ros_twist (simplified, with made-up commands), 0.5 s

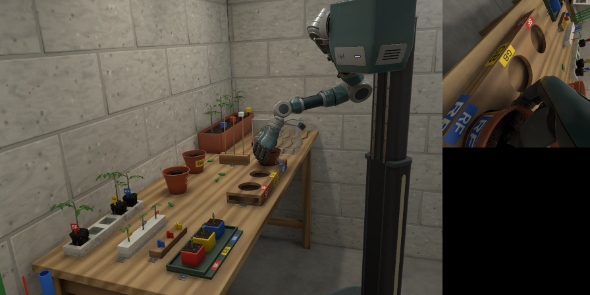R 224 -345 67, 12 -39 -91, 74 65 -18, 17, tips 15 24 125, 21 57 126, 4 56 126, -12 49 121, -28 51 109. Base. Camera 905 957 549, -34 -90 -27, -93 37 -6

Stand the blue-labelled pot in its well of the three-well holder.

twist: {linear: {x: 0.000, y: 0.000, z: 0.000}, angular: {x: 0.00, y: 0.00, z: 0.00}}
gripper: {position: 0.038}
thumb: {thumb_x: -0.001, thumb_y: -0.017, thumb_z: 0.000}
index: {index_x: -0.001, index_y: 0.029, index_z: 0.000}
middle: {middle_x: 0.000, middle_y: 0.032, middle_z: 0.000}
ring: {ring_x: 0.000, ring_y: 0.039, ring_z: 0.000}
little: {little_x: 0.000, little_y: 0.036, little_z: -0.002}
cmd_vel: {linear: {x: 0.000, y: 0.000}, angular: {z: 0.000}}
